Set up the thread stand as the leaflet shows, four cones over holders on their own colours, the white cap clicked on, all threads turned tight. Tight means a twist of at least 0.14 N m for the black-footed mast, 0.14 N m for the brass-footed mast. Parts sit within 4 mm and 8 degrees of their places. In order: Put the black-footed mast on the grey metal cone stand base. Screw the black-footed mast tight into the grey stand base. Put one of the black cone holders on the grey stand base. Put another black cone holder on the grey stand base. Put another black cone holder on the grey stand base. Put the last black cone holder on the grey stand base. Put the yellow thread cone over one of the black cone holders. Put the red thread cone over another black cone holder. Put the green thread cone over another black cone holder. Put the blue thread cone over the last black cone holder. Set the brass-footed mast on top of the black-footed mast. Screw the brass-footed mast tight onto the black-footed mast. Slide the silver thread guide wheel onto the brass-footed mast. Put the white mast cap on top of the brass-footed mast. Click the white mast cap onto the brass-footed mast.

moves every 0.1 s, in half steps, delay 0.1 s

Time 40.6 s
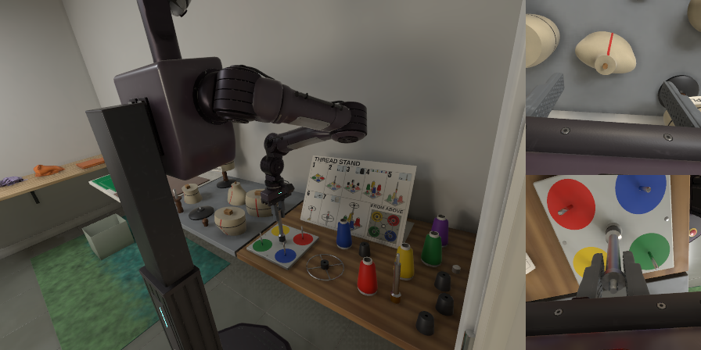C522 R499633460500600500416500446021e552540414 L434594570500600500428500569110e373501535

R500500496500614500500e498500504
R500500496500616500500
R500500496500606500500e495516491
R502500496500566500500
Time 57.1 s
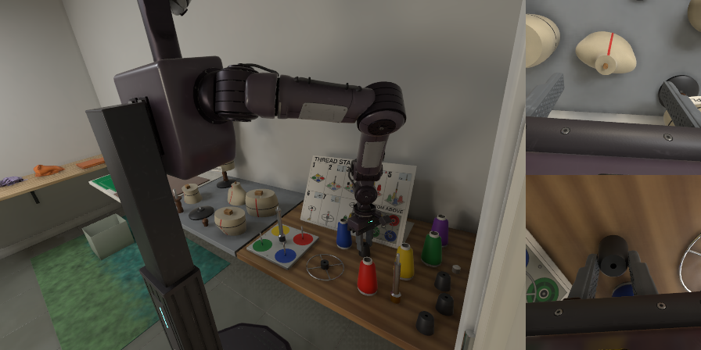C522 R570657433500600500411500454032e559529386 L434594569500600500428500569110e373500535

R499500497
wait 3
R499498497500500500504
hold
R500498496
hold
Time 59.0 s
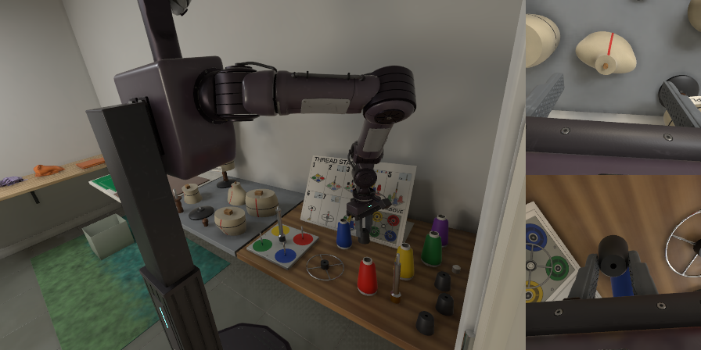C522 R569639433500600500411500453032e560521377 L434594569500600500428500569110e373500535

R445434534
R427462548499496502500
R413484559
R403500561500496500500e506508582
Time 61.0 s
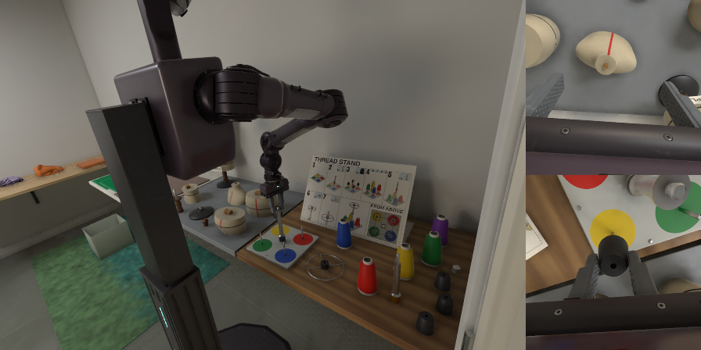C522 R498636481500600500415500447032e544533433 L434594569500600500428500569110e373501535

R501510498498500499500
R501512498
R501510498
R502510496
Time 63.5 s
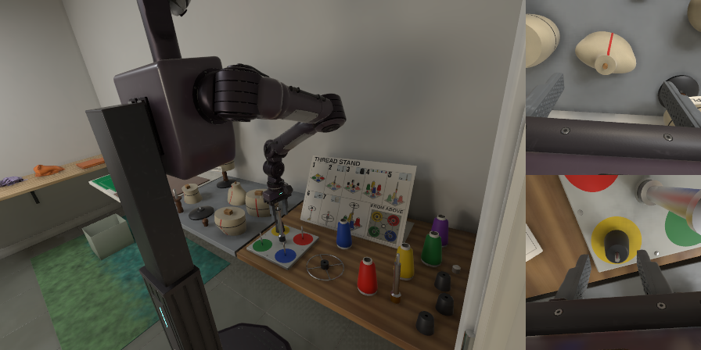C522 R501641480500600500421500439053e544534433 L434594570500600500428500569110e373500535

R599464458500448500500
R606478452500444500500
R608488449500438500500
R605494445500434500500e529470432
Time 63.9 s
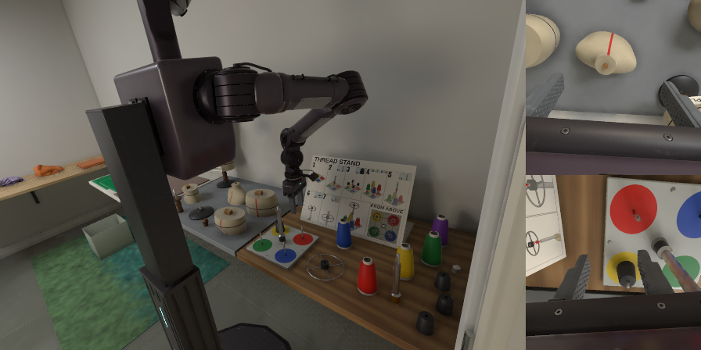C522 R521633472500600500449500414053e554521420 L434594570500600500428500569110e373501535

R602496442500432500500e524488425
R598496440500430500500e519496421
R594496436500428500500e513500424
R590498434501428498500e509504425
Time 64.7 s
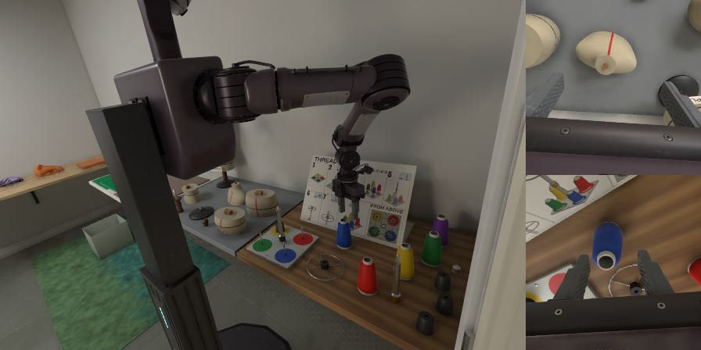C522 R563631446500600500549500413053e561516386 L434594569500600500428500569110e373500535

R580496423500430500500e494500451
R577496419501430498500e492494455
R575496416501428498500e490496456
R574498411500428500500e492500465
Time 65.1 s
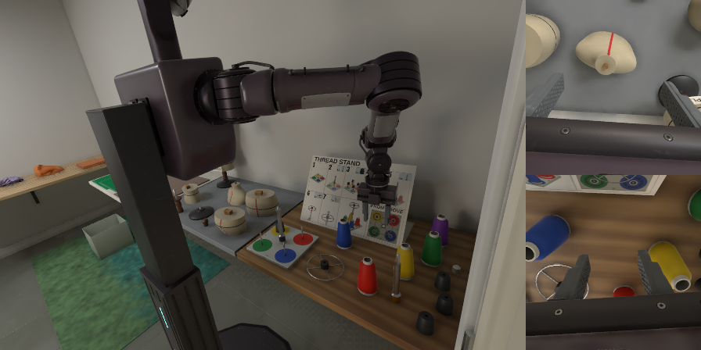C522 R581631429500600500587500450053e560515374 L434594569500600500428500569110e373501535

R572500408500432500500e491508467
R571502405500434500500
R565512402498438499500
R563522408501442498500e499514497
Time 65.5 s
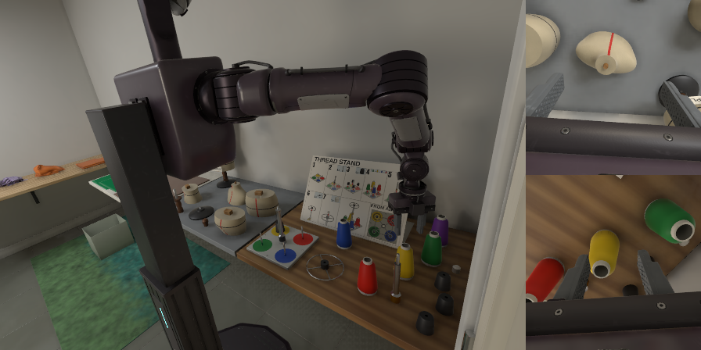C522 R597631409499600500600501499053e557516365 L434594569500600500428500569110e373501535

R550542417501450498500e502526510
R535560435500458500500e506538529
R520562463500468500500
R507552485499478497500
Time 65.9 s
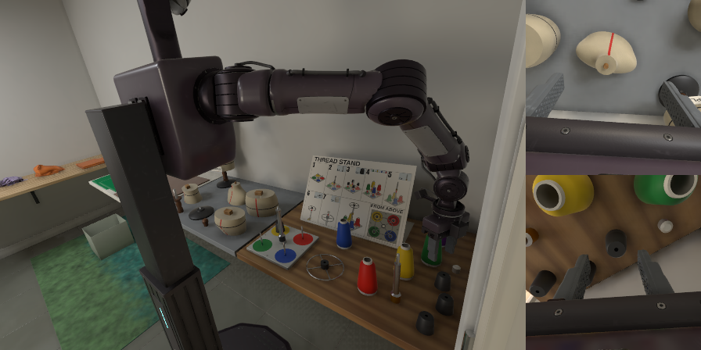C522 R608640391499600500593501537053e557521366 L434594569500600500428500569110e374500535

R500530496499488497500
hold
hold
hold
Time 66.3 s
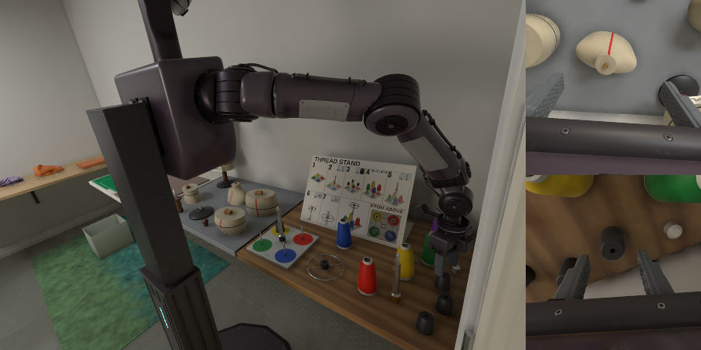C522 R610648389500600500589500546053e558525370 L434594569500600500428500569110e373501535

hold
hold
R499498502
hold
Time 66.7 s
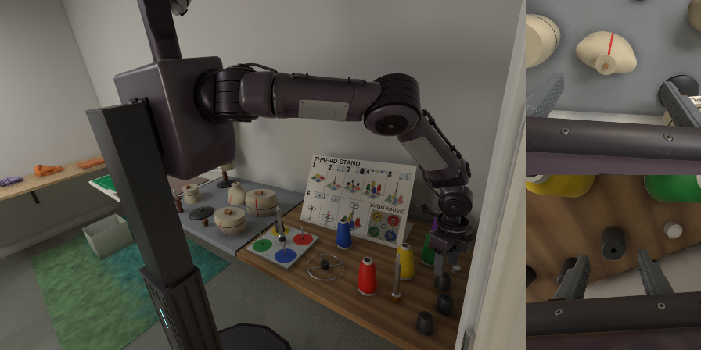C522 R610648389500600500589500546053e558525370 L434594569500600500428500569110e373501535

R497498501
hold
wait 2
R496516498
R494534499
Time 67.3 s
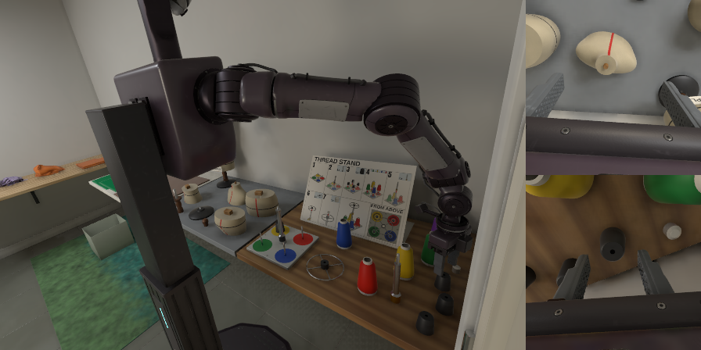C522 R610648390500600500589500546053e558525371 L434594569500600500428500569110e373501535

R496542500
R498536499
R498520499
hold
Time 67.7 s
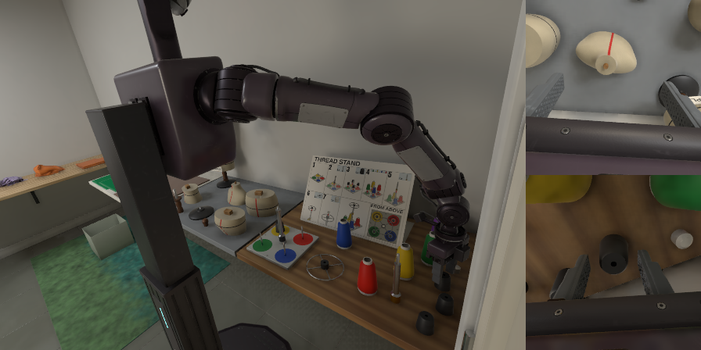C522 R609657390500600500589500546053e557532376 L434594569500600500428500569110e373501535

hold
R498496499500500500473
R498498499
hold
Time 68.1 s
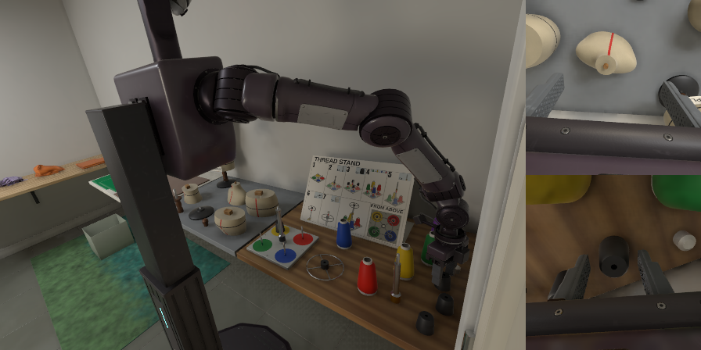C522 R609657390500600500589500546053e557532376 L434594569500600500428500569110e373501535

hold
hold
hold
hold
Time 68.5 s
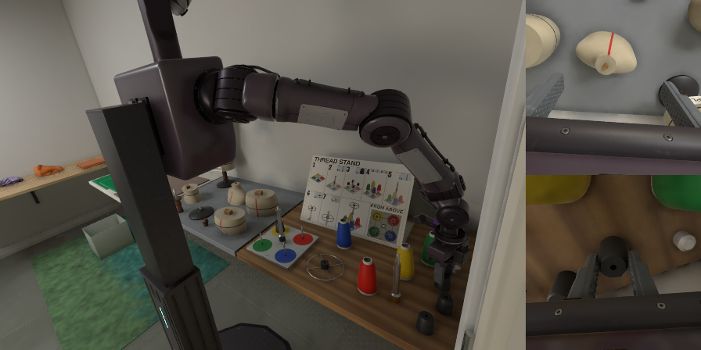C522 R609657390500600500589500546033e557532376 L434594569500600500428500569110e373501535

R498498499500500500493
hold
R496498498
hold
R498494499
R498484499
R498468499
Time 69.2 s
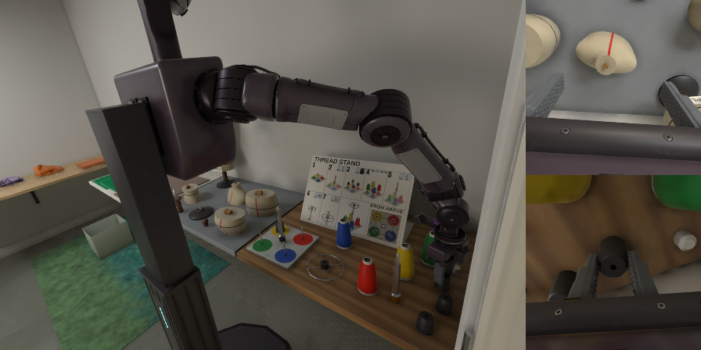C522 R609657390500600500589500546032e557532376 L434594569500600500428500569110e373501535

R496438500
R491410505500496500500
R478394514500494500500
R462392524500494500500
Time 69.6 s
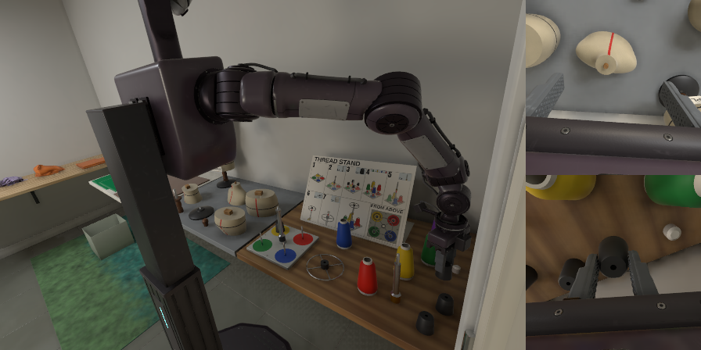C522 R609644390500600500588500547032e557522368 L435594569500600500428500569110e373501535

R443412542499492502500
R425440558499492502500
R412468571499490502500
R403488576500490500500
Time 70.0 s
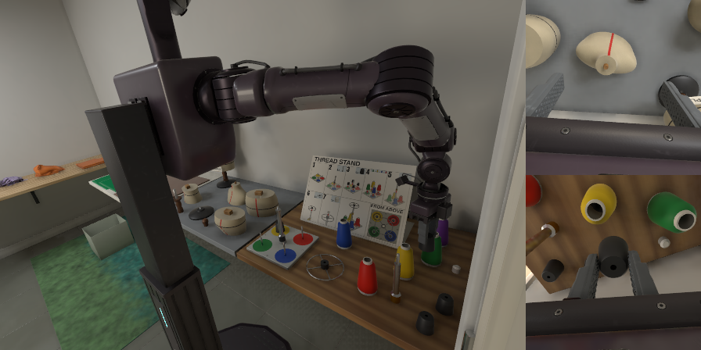C522 R597626399500600500585500552032e553514356 L434594569500600500428500569110e374501535

R400500577500490500500e512496521
R400506577502490501500
R400506577502488501500
R398508576499488502500
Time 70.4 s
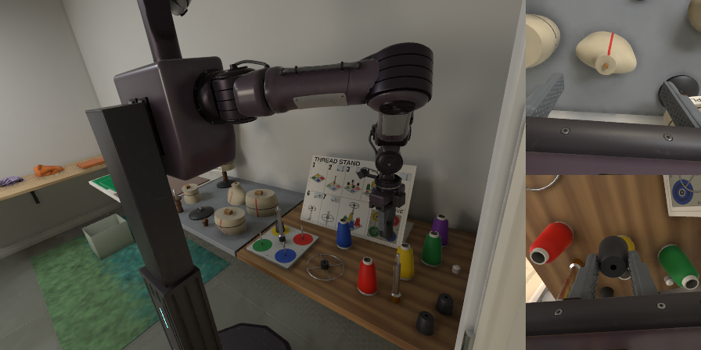C522 R577625416501600500581500559032e555513358 L434594569500600500428500569110e374501535

R400508577500490500500
R402508578502490501500e523506579
R401508575502490501500
R401506575500490500500
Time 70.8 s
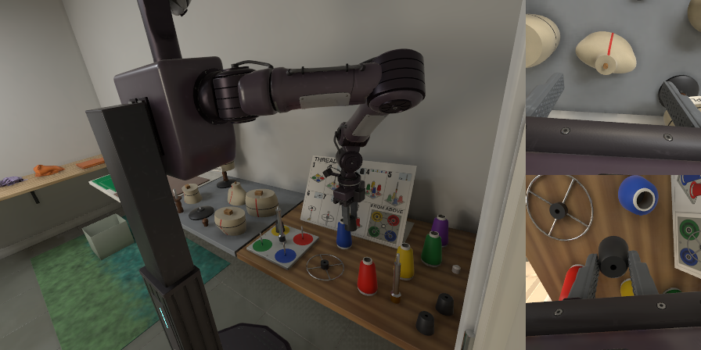C522 R555627434500600500576500565032e559515372 L434594569500600500428500569110e374501535

R401506575500490500500
R403506576500490500500
R406514573502492501500
R415522564502494501500e481526602
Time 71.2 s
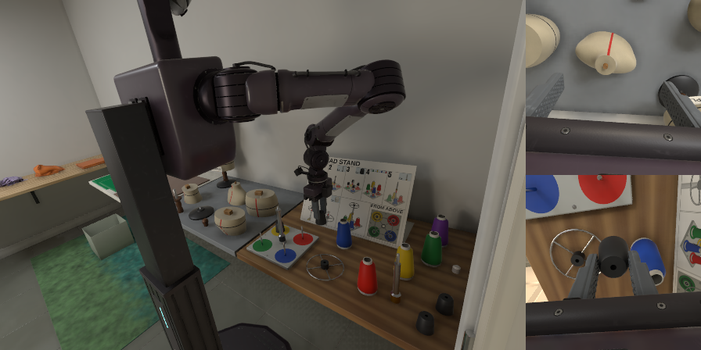C522 R533628451500600500571500571032e561519395 L434594570500600500428500569110e373501535

R440530545500496500500e479528578
R467534524500496500500e483528547
R488524508e491516520
R498508499
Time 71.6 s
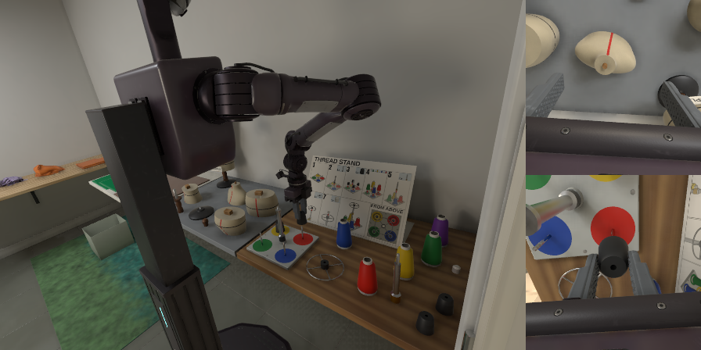C522 R519635462500600499568500573032e557526411 L434594570500600500428500569110e373501535

hold
hold
hold
hold
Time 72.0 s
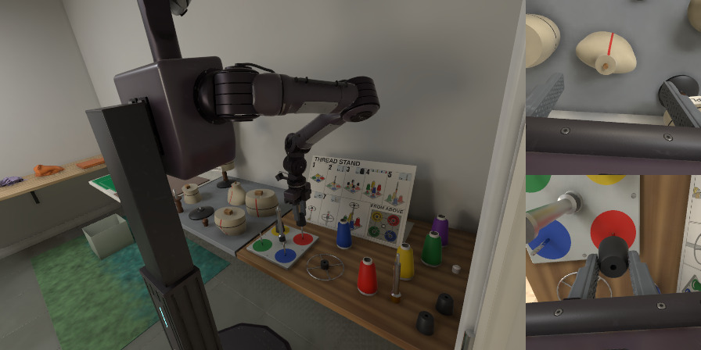C522 R519636462500600500568500574032e557526412 L434594569500600500428500569110e373500535

R502500496
R503500495
hold
hold
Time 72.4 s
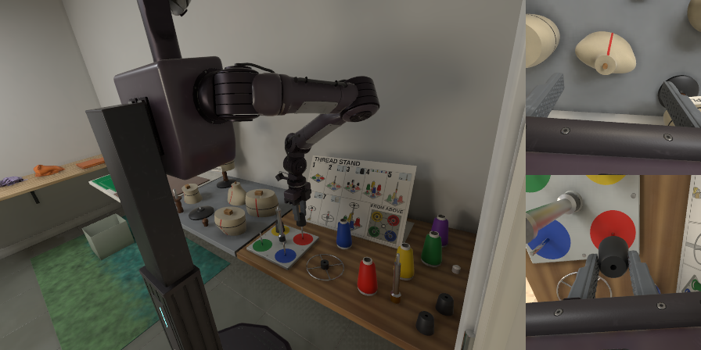C522 R519636462500600500568500574032e557526412 L434594570500600500428500569110e373501535

hold
R499504497
R499510497
R499512497
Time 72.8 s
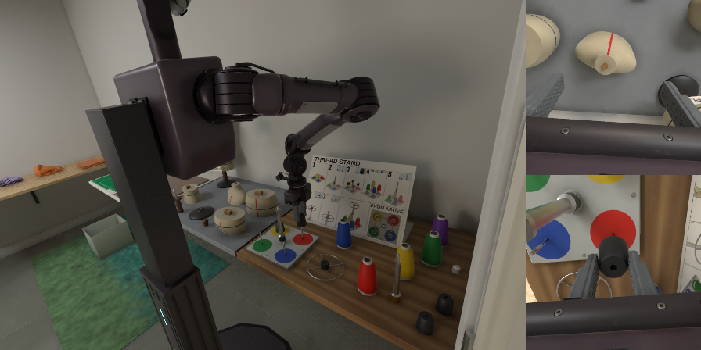C522 R519637462500600500568500574032e557526412 L434594570500600500428500569110e373500535

R499510497
R500510496
R502510496
hold
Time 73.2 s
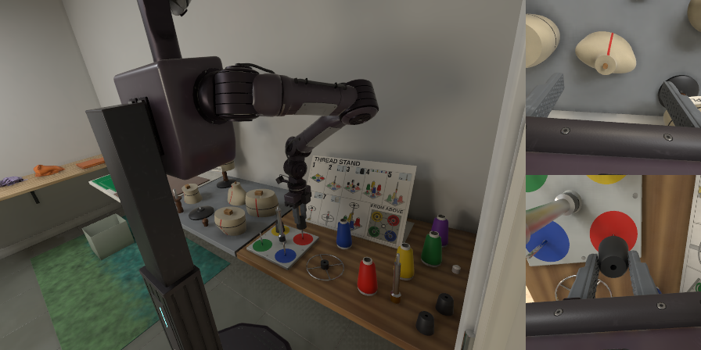C522 R519640461500600500568500573032e556528412 L434594570500600500428500569110e373500535

R499500497
hold
hold
R499522497
R499544497
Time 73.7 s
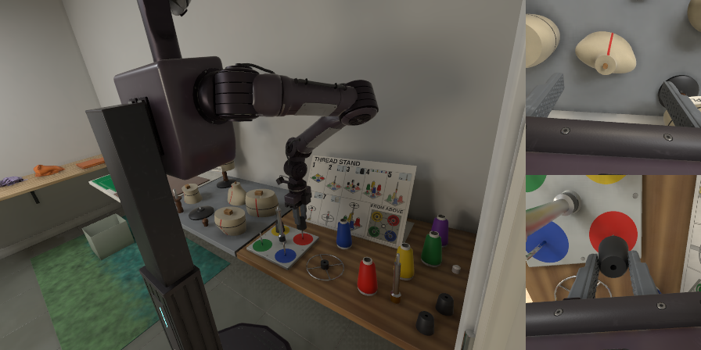C522 R519640462500600500568500574032e556528412 L434594570500600500428500569110e373501535

R501552498
R501548498
R499538497
R499526497502500501513
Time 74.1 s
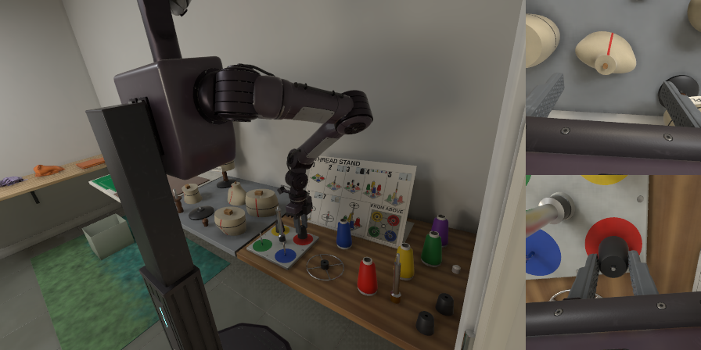C522 R519652462500600499568500574033e554534414 L434594570500600500428500569110e373500535

hold
R501502498
hold
hold
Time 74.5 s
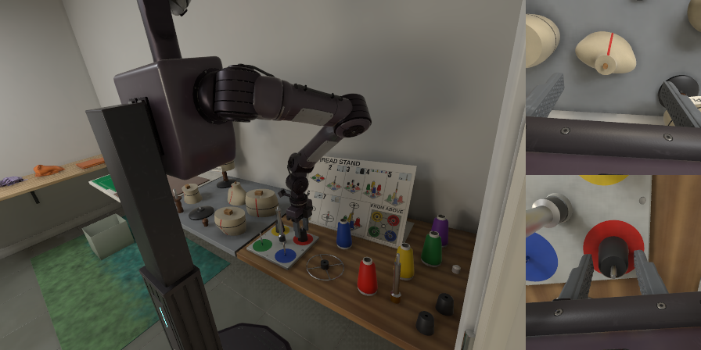C522 R519654462500600500568500574046e553536415 L434594570500600500428500569110e373500535

hold
R499478497
R499458497500500500508
R501438498
R502428496
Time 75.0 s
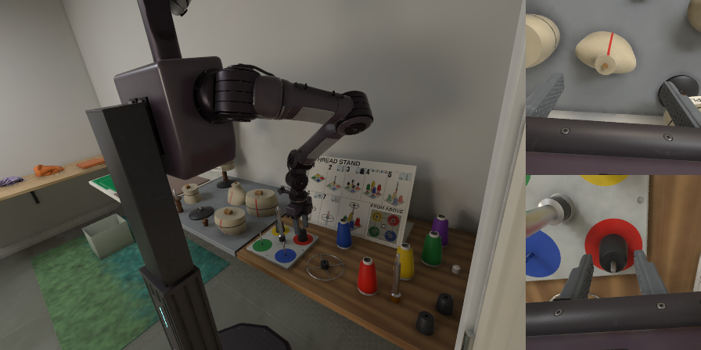C522 R519650462500600500568500574046e554534414 L434594570500600500428500569110e373500535

R510430493
R522442486498502499500
R553460472498504499500
R581474458498506499500
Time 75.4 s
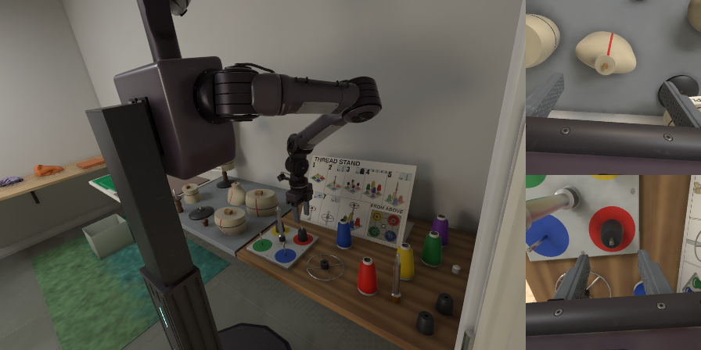C522 R521635460500600500568500573054e558526409 L434594570500600500428500569110e373501535

R595486447499506497500
R598492440497508497500
R597496433496508498500e506476435
R597498428497508497500
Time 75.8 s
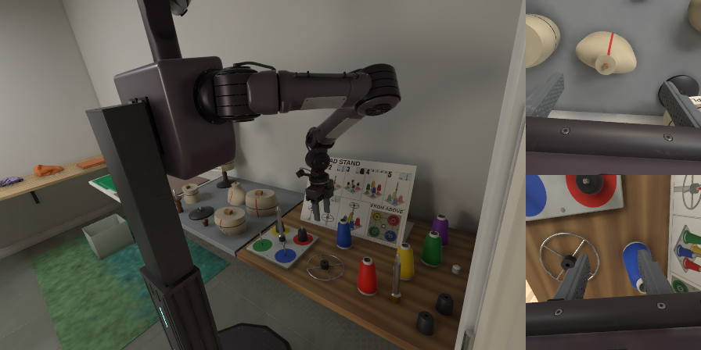C522 R541631450502600498572500570054e561520394 L434594569500600500428500569110e373500535

R593498424497510497500
R588496420497510497500
R585496416497510497500
R580496414495510496500e486502436
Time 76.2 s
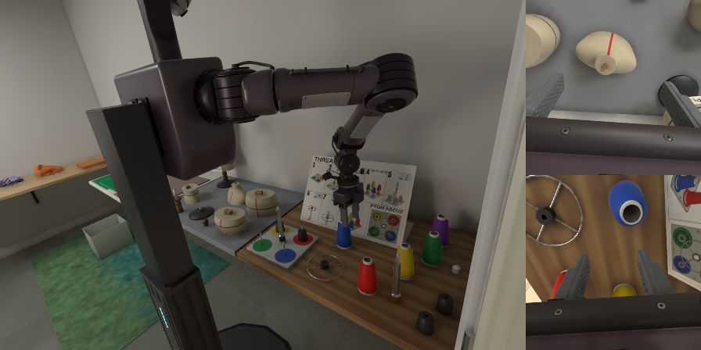C522 R562631434503600496576500564054e560516377 L434594570500600500428500569110e373501535

R576498407495512497500
R571498403495512497500
R565496402495510496500
R562496399495510496500
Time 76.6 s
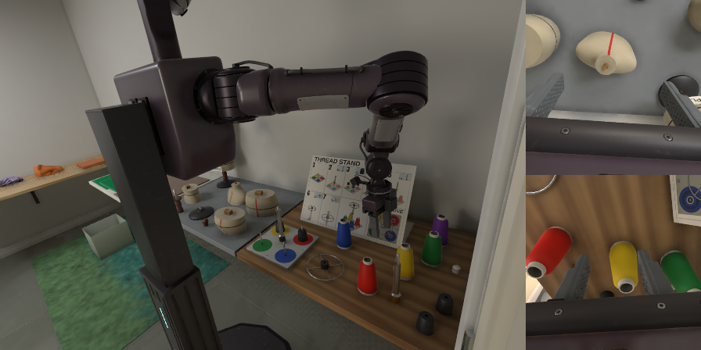C522 R581630412505600492582500557054e555516360 L434594569500600500428500569110e373501535

R557498396497510497500
R550502393496510498500
R545512393496508498500
R539526397497508497500
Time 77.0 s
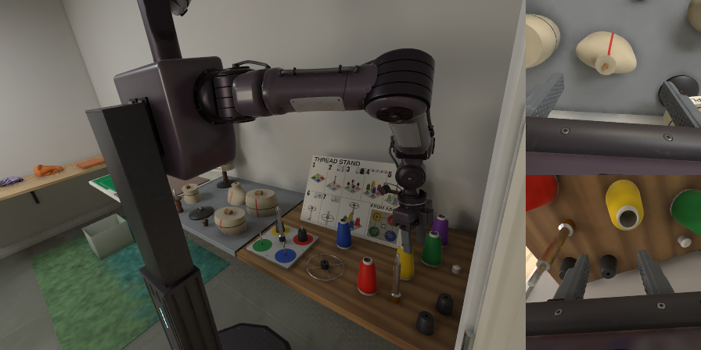C522 R591630392506599489586500551054e552515352 L434594569500600500428500569110e373501535

R529544414497506497500
R518560438496506498500
R510562465
R502552486
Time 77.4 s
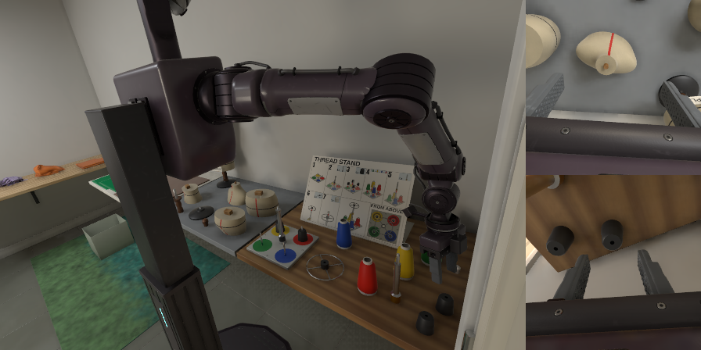C522 R599640373507599487588500547054e551518352 L434594569500600500428500569110e374501535

R499528497
R498508499501502498500
hold
hold
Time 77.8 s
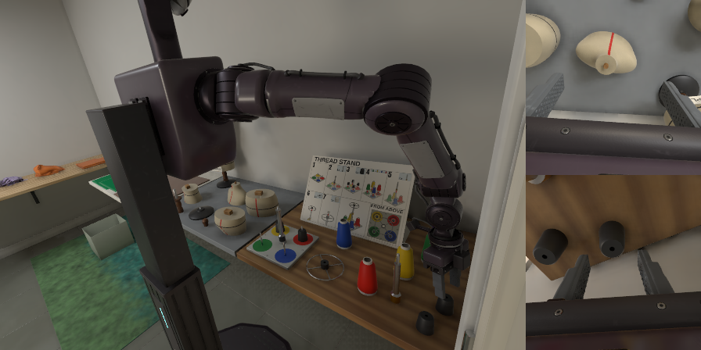C522 R599648371507599487589500546054e553521356 L435594569500600500428500569110e374501535

hold
hold
R497498501
R497496503
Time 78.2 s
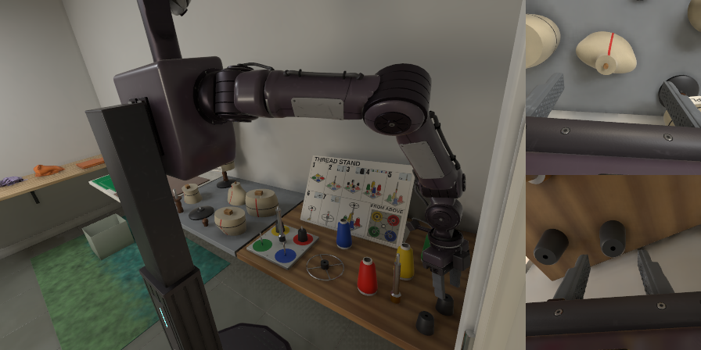C522 R599648371507599487589500546054e553521356 L434594569500600500428500569110e374501535

hold
R498498499
hold
hold
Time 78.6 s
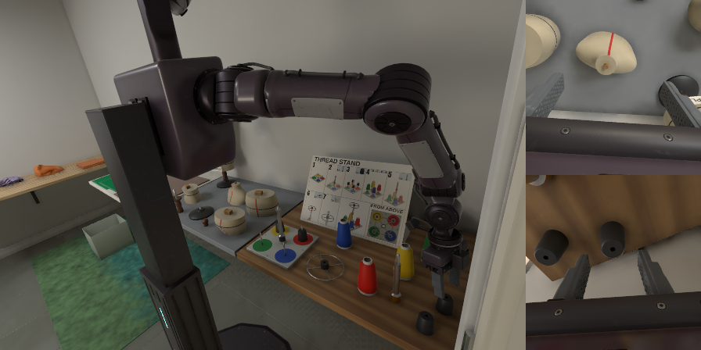C522 R599647371507599487589500546054e553521356 L434594569500600500428500569110e374501535

R498518499
R497536497
R497540497
R498534499
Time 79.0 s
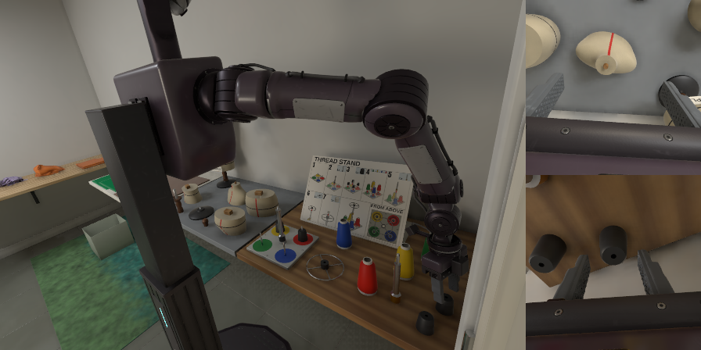C522 R599653371507599487589500546054e554523358 L434594569500600500428500569110e374501535

R498520499
hold
hold
R498496499498500499473
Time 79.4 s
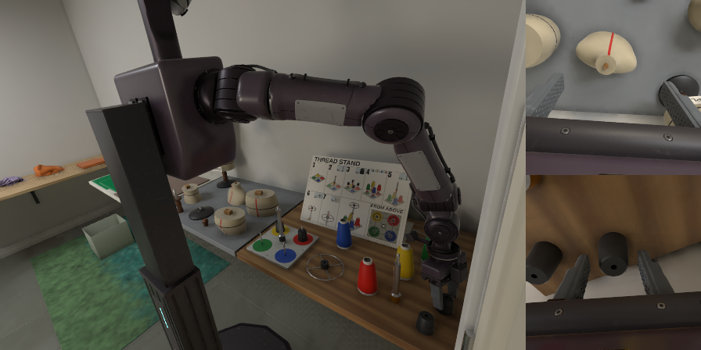C522 R599657371507599487589500546054e554526361 L434594569500600500428500569110e374501535

hold
R497498501500500500500
R498500499
hold
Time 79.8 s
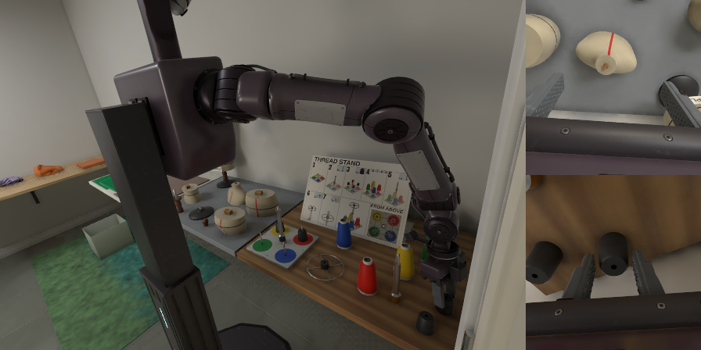C522 R599656371507599486589500546034e555526362 L434594569500600500428500569110e374501535

hold
hold
R498498499500500500493
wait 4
R497498497
hold
hold
